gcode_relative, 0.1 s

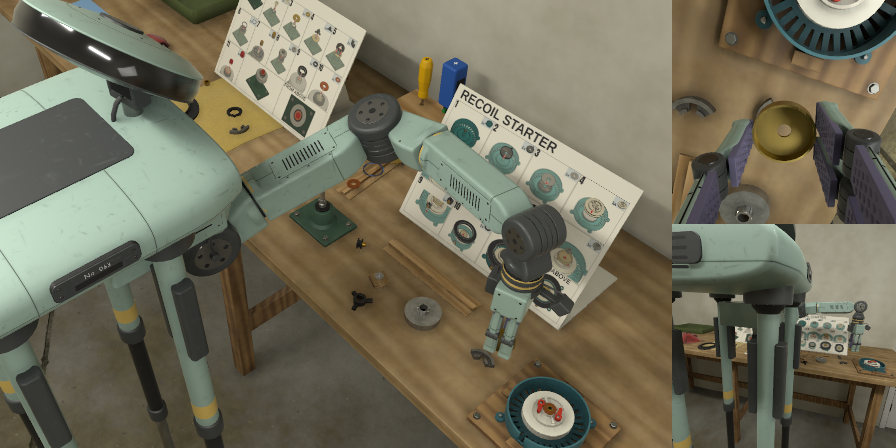R 515 -454 120, -1 1 -100, -95 -32 1, 43. Base. Camera -199 -854 1163, 46 53 -71, 76 -65 0

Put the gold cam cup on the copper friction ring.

G91 G1 X-2.4 Y-23.1 Z-2.5 A0.0 B0.0 C0.0 S38.0
